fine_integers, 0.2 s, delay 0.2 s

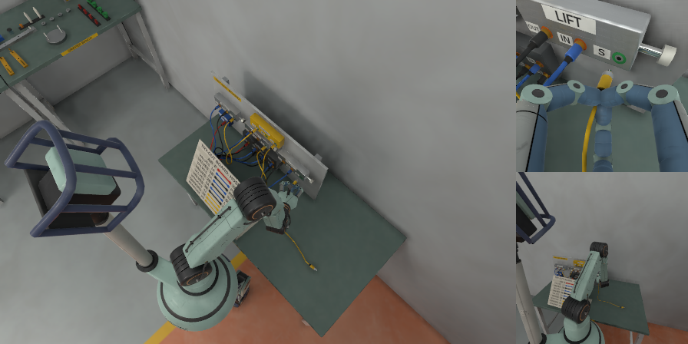R 493 -179 961, 89 9 -45, -13 -90 -43, 0, tips 0 -9 133, 6 2 132, -6 6 133. Base. Camera -56 -312 2278, 37 21 -90, 46 -89 -2
49310,-17881,96063,-23946,4857,-14339,0,0,-872,13287,558,233,13196,-634,563,13300,0,0,0

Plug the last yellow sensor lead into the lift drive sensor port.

49712,-17891,96177,-23632,5230,-15245,0,0,-408,12991,95,32,12900,-157,74,12892,1,-3,0
